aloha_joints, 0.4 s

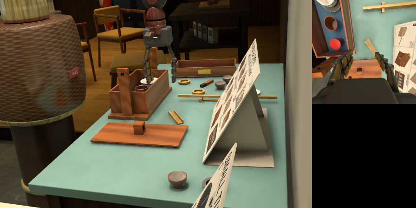R joints -18 23 47 95 4 15 -83, 472 146 937, 0 2 -100, 99 10 0, 77. Torso joints 430. Base. Camera 1007 -988 1313, -42 84 -35, 91 42 -9
[-0.306, 0.395, 0.824, 1.657, 0.076, 0.257, -1.441, 0.59, 0.430, 0.000, 0.000, 0.000]

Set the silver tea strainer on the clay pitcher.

[-0.112, 0.470, 0.771, 1.558, 0.038, 0.331, -1.289, 0.59, 0.430, 0.000, 0.000, 0.000]
